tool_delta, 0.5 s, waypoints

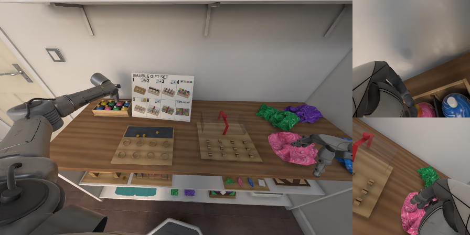R 491 414 230, 0 100 0, 24 0 97, 104, tips 9 -10 133, 25 112 135, 6 113 135, -11 113 131. L -443 502 744, 0 100 0, 25 0 -97, 0, tips 19 -43 121, 19 -62 122, 7 -47 74, -11 -43 65. Base. Head 14 42. Camera 1373, 0 67 74, 100 0 0

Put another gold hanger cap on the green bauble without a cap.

R500500500t500500500i500500500 L522552467500500528515t498515501i499489501m499500505r500500505 B500500500
